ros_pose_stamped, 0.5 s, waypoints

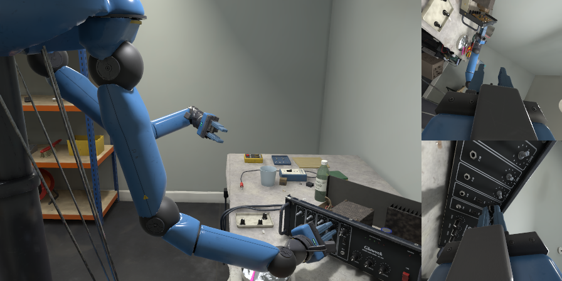R 565 -487 863, 100 -1 0, 1 61 79, 13. L 607 2 1037, -17 -97 -17, 27 -21 94, 34. Base. Camera -278 -909 1393, 65 71 -28, 74 -67 0
right_pose: {position: {x: 0.5646, y: -0.4869, z: 0.8630}, orientation: {x: 0.316, y: 0.633, z: 0.310, w: 0.635}}
right_gripper: {position: 0.0129}
left_pose: {position: {x: 0.6069, y: 0.0023, z: 1.0371}, orientation: {x: 0.763, y: 0.051, z: -0.151, w: 0.626}}
left_gripper: {position: 0.0342}
base: {forward: 0.0000, left: 0.0000, turn_left: 0.000}

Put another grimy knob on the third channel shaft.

right_pose: {position: {x: 0.5464, y: -0.4855, z: 0.8632}, orientation: {x: 0.317, y: 0.631, z: 0.300, w: 0.642}}
right_gripper: {position: 0.0279}
left_pose: {position: {x: 0.6058, y: 0.0025, z: 1.0375}, orientation: {x: 0.763, y: 0.051, z: -0.151, w: 0.627}}
base: {forward: -0.0002, left: 0.0001, turn_left: -0.001}
